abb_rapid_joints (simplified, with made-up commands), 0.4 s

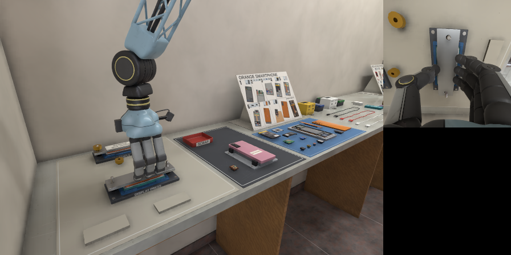R joints 9 53 19 97 -27 34 -142, 751 57 55, 0 1 -100, -98 22 0, 32, tips 0 -29 176, 30 26 178, 0 26 178, -30 27 178. Torso joints 645. Base. Camera 278 323 358, 68 -66 -33, -70 -71 -1
MoveAbsJ [9.3,53.0,19.2,97.3,-27.0,34.4,-141.9], v10, fine, tool0;
g_MoveTo 32.2;
Set_thumb [0.0,-29.0,175.8];
Set_index [30.3,26.4,178.1];
Set_middle [0.0,26.4,177.8];
Set_ring [-30.3,26.6,177.8];
Set_torso [644.7];
Set_base [0.0,0.0,0.0];

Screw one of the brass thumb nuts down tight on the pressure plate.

MoveAbsJ [12.2,51.3,21.1,95.2,-26.3,38.5,-145.2], v150, fine, tool0;
g_MoveTo 34.0;
Set_thumb [0.0,-29.5,175.3];
Set_index [30.3,27.1,177.8];
Set_middle [0.0,27.1,178.1];
Set_ring [-30.3,27.2,178.1];
Set_base [0.2,0.0,0.0];
